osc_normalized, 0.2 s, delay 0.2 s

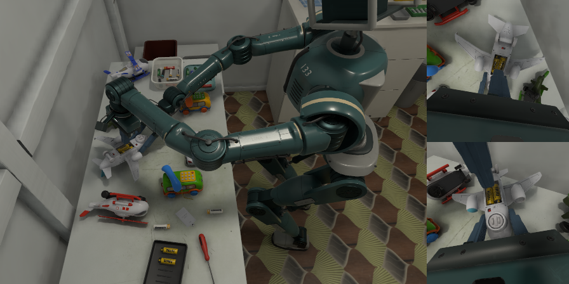R 622 230 793, 47 71 -53, 86 -51 8, 46. L 636 265 859, 14 7 -99, 86 -50 8, 0. Base. Camera 216 783 1614, 15 -60 -79, -97 -24 0

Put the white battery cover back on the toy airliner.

[0.000, 0.000, 0.000, 0.000, 0.000, 0.000, 0.33, -0.018, 0.012, 0.023, 0.000, 0.000, 0.000, 0.98, 0.000, 0.000, 0.000]
